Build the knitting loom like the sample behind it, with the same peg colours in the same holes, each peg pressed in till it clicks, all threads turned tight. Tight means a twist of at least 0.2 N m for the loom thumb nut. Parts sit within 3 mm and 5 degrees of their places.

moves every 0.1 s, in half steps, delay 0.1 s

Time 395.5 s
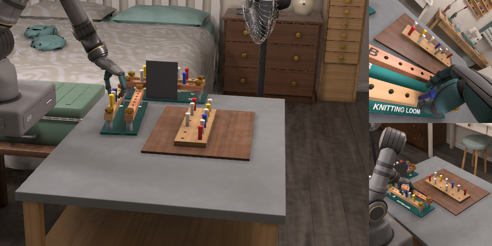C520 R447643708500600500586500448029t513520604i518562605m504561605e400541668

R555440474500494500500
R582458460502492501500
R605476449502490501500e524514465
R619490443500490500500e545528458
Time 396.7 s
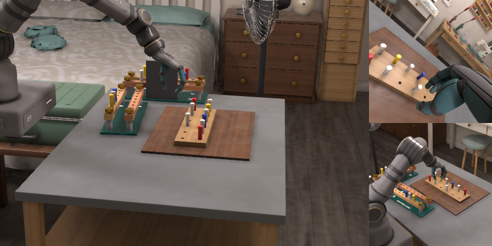C520 R495633686499600500592501462028t513519605i518559605m503560605e411552654

R544560479
R525556490501494498500
R512544495
R504528497
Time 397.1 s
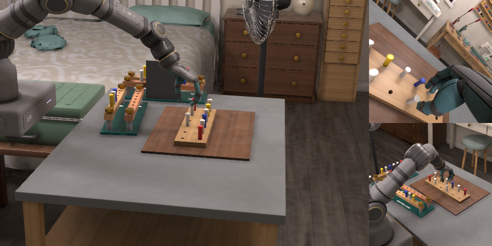C520 R504642681499600500594501465028t513519605i518559605m503560605e417560652

R500516500500498500500
hold
hold
hold
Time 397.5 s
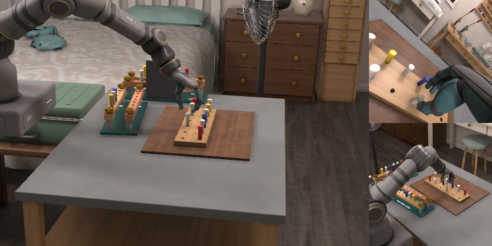C520 R505645681499600500594501466028t513519605i518559605m503560605e419562652

R499512497t500504500i500498500m500497500
R498524499t500506500i500496500m500495500
R498536499i500496500m500495500
R500538500t500505500i500495500m500495500
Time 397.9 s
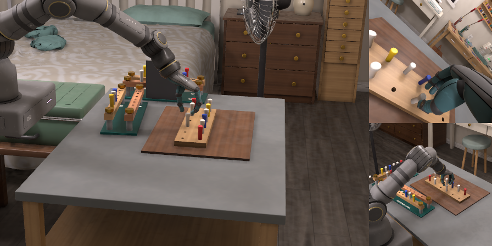C520 R505648681500600500594501467021t513523605i518557605m503556605e419563652

R500534500t500505500i500495500m500495500
R500524500t500505500i500495500m500495500
Rt500505500i500495500m500495500
Rt500506500i500495500m500495500
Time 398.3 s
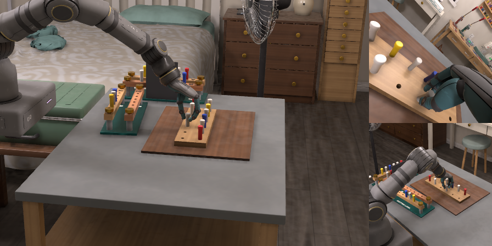C520 R505653681499600500594501467010t513528605i518551605m503551605e421565653

Rt500506500i500495500m500495500
Rt500502499i500497500m500499499
Rt500506498i500497499m500498499
Rt500510496i500495498m500497498
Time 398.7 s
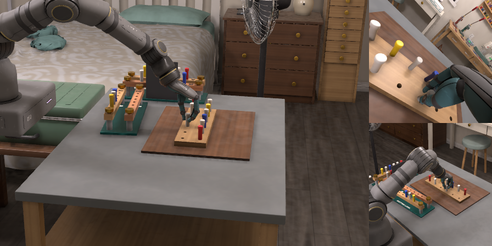C520 R504653681500600500594501467006t513530605i518548606m503549606e421565653

Rt501513495i499494497m500496498
R501496498
R499476497t500510497m501495498
R496454500t500507498i500495498
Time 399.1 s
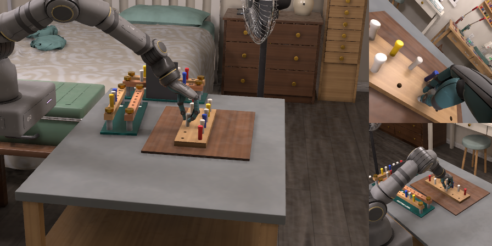C520 R504653681499600500594501467003t514533604i517548605m503549605e421566653

R479438510e474464494
R459434524500498500500e466452497
R428446543500496500500e456442503
R403460557e449436513
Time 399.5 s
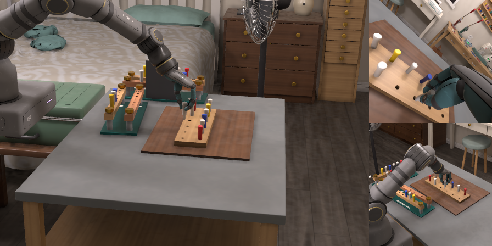C520 R501644683500600500594500467004t514532605i518548605m504548605e418560653

R384474568500494500500
R378482572t500510496i499495498
R373486573499494502500t500511496i499494498
R373486573499494502500t500512496m500495498
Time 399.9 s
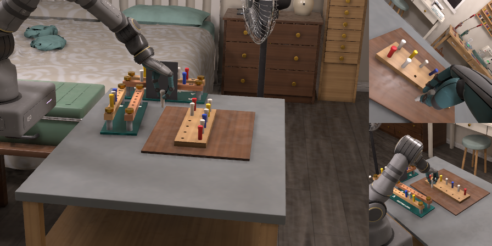C520 R483639695500600500595500470004t514532604i518548605m504548605e409550656

R373486573499494502500e446454533
R375486572499494502500i500493498e448462533
R387490567
R401492556502496501500
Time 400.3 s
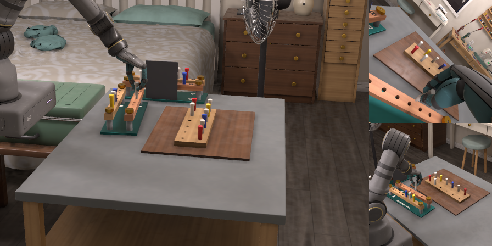C520 R462637707500600500596500473003t514532604i518548605m503548606e400542662

R423498543502496501500
R445502531t499509497i499495498
R466506519t499507498
R483506512
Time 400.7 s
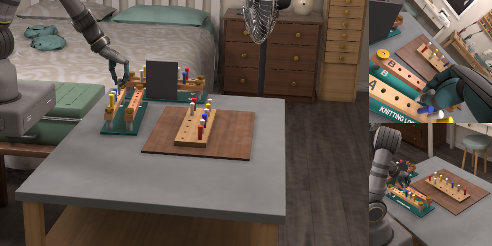C520 R449637714500600500597500475003t514532605i518548605m503548606e394538666

R491506505i499496498
Rt499509497i500496499m500496498
hold
hold
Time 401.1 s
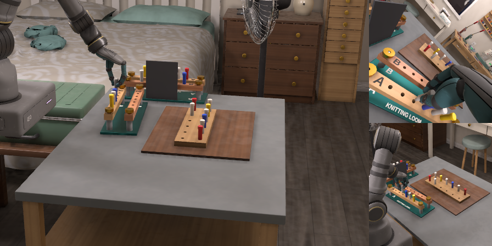C520 R448638715500600500597500475004t513531605i518548605m503548605e394538667

hold
R502500496
R500500496i499495498m501495498
R500504496
R499508497t500509497
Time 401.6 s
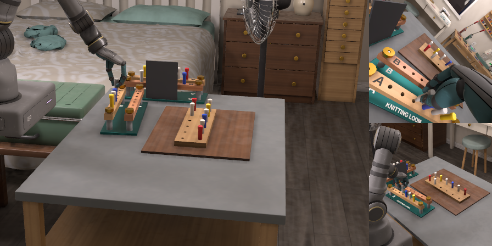C520 R448638715500600500597500475004t513532605i518547605m503548605e394538667

R501510498t500510497
R501510498
R501510498
R500510500
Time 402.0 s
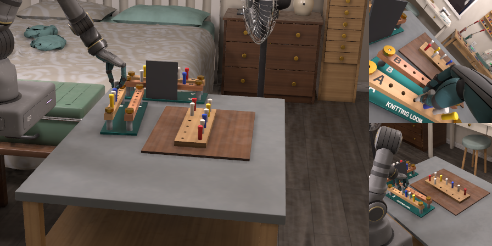C520 R448640715500600500597500475004t513532605i518547605m504548606e395539667

R501512498
R501510498
hold
hold
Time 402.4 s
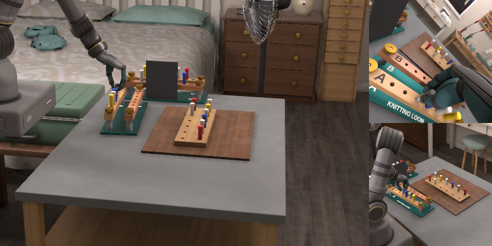C520 R448641715500600500597500475004t513532605i518547605m504548606e397540667

Rt500511496i500494498m500494497
hold
R501502498
Ri499494498
R500506500t500515494i499492497m501493497
R499510502t500516494i499491497
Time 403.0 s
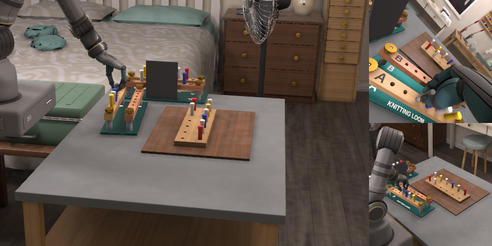C520 R448641715500600500597500475003t513532605i518547605m503548605e397540667

R499516502i499491496
R500520500
R498522499
R498522499
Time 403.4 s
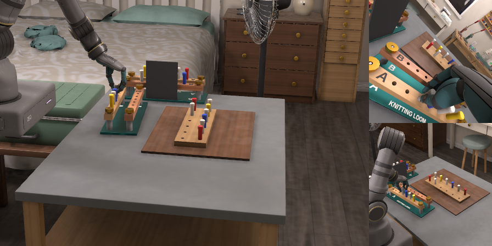C520 R448643715500600500597500475002t513532605i518546605m503548605e399541668

R500520500
hold
Rt501517494m500494498
hold
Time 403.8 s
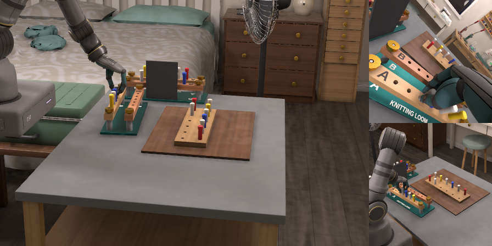C520 R447645716501600500597500475002t513533605i518546604m503548605e401542668

R499514497
hold
Rt501512495i499494498m501495498
R499510497t500504499i500498500m500498500
R499508497t500499500i500501500m500501500
R499504497t500498500i500502500
R500500496t500498500i500503500m500502500
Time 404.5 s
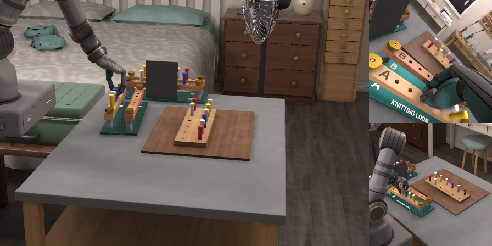C520 R447645716500600500597500475004t513532605i518546605m502550606e401542668

R500496496t500498500i500503500m500502500
R501494498t500493500i500507500m500505500
R501492498t500488500i500513501m501510500
R501488498t500490500i499514501m501507500
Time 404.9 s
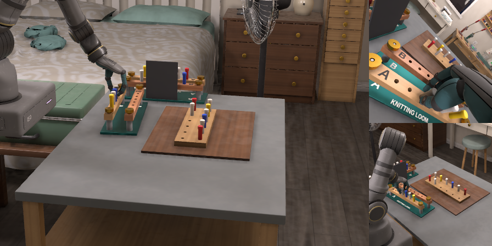C520 R447645716500600500597500475012t513528605i519552604m502554605e401542668

R503472499i499507501e481488493
R506454496i499500500
R522440495500498500500
R544438493500496500500
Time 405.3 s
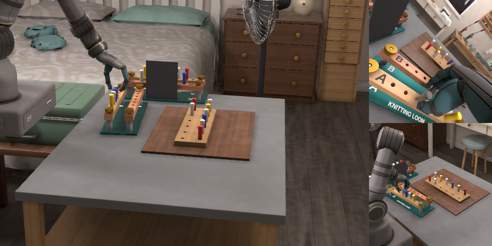C520 R448640715500600500597500475028t513520605i518561606m503559606e398540667

R575452488
R604468484500494500500
R623486480500494500500e563538471
R631496478500494500500e574550472
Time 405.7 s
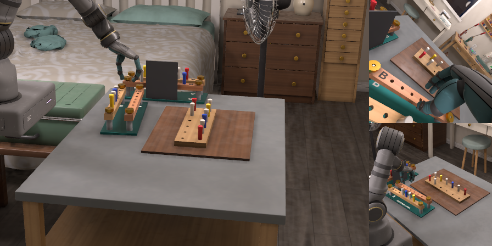C520 R460632714499600500597501478027t513519605i517560605m503559606e396539665

R634500477500494500500e576556477
R637500476e572560484
R637500476499494497500e570564490
R636504478499494497500
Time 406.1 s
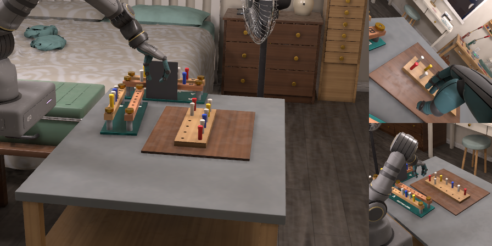C520 R482632710499600500598501481027t513519605i517560605m503559606e408548661

R626512479501494498500
R611524483501494498500
R583542485
R558556491499496497500
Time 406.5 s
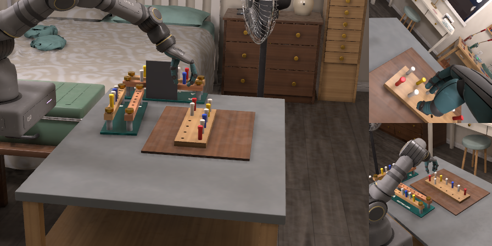C520 R502634707499600500599501484027t513519605i517560605m503559606e418559660

R534558494
R517550497
R505534498500498500500
R501522498
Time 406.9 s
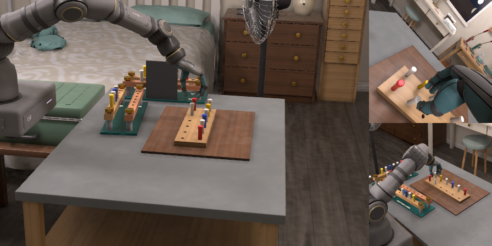C520 R508643706500600500599500485027t513519605i517560605m503559606e424567663

hold
hold
hold
hold
R498512499t500506500i500495500m500494500
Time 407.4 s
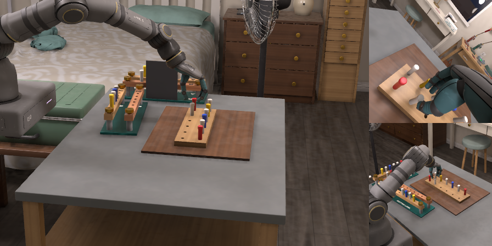C520 R508645706499600500599501486027t513519605i517560605m503559606e424568663

R497524501e506514496
R497536501t500506500i500495500m500494500
R498540499t500505500i500494500m500494500
R501534498t500505500i500494500m500494500
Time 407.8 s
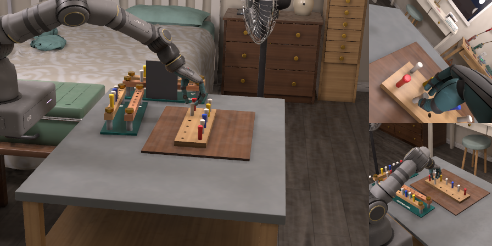C520 R508649706499600500599501486016t513525605i517555605m503553606e425570663

R501524498t500505500i500494500m500494500
Rt500505500i500494500m500494500
Ri500494500m500494500
R498502499t500503499i500498499m500498499
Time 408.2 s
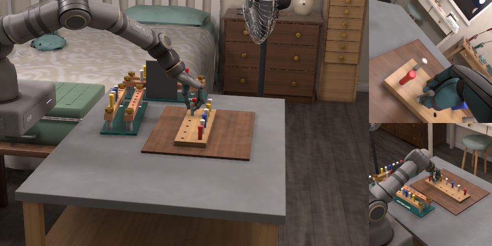C520 R508653706499600500599501486006t513529605i518548606m503547606e426572663

Rt500507497i500496498m500498498
Rt501512495i500495497m500498497
Rt501512496i500494498m500497498
Rt500509497i499495498
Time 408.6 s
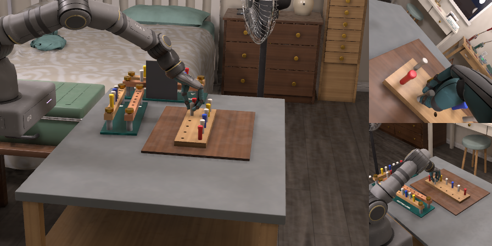C520 R508653706499600500599501486004t514531604i518547605m503547605e426572663

R501496498t500507498i499496498
R499478497
R496456498
R480438504
